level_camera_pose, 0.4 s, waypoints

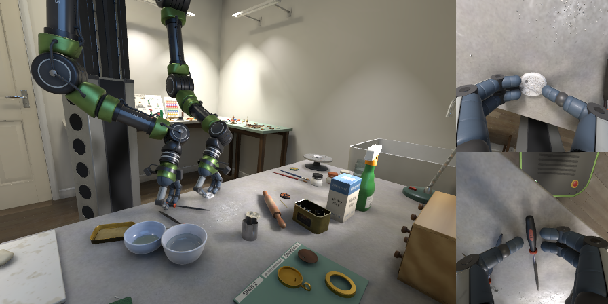R -178 359 633, 0 100 0, 17 0 99, 23, tips 0 -21 129, 12 20 131, -12 20 131. L -57 358 723, 0 100 0, -52 0 -85, 29, tips 0 23 128, 12 -23 131, -12 -23 130. Base. Camera 360, 1 25 97, 100 -5 0
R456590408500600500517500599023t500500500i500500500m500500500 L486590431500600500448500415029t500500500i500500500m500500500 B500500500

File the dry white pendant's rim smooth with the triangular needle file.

R456590408500600500517500599010t500507501i500492500m500492500 L486590431500600500448500415014t500489495i500510496m500510496
